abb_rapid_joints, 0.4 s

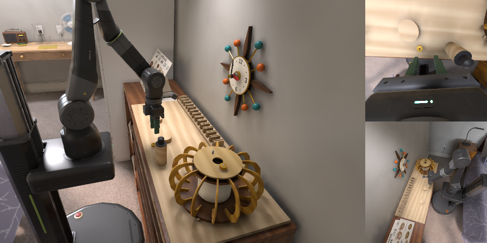R joints -11 21 121 -1 38 4, 360 -10 129, 0 -1 -100, 14 -99 1, 40. Torso joints 469. Base. Camera 196 -855 655, 28 82 -49, 95 -31 4
MoveAbsJ [-11.0,21.5,120.7,-0.9,38.2,3.9], vmax, fine, tool0;
g_MoveTo 39.9;
Set_torso [468.7];
Set_base [0.0,0.0,0.0];

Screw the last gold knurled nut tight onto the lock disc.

MoveAbsJ [-15.9,30.2,124.5,0.0,25.4,0.4], vmax, fine, tool0;
Set_base [-0.1,0.1,0.0];
